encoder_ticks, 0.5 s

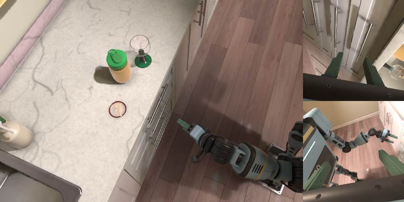R joints 93 26 -37 93 -56 93 -25, 406 -57 493, -35 79 -50, 94 31 -16, 110. L joints 22 6 20 101 -143 56 65, 562 357 73, 87 -19 -46, 48 9 87, 46. Torso joints 487. Camera 396 670 1055, 31 -31 -90, -82 -57 -9
3105,2345,1625,3103,1415,3108,1768,110,2301,2115,2271,3195,422,2687,2788,46,487

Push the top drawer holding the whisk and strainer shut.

3105,2345,1625,3103,1415,3108,1768,110,2290,2114,2274,3208,426,2690,2788,46,487
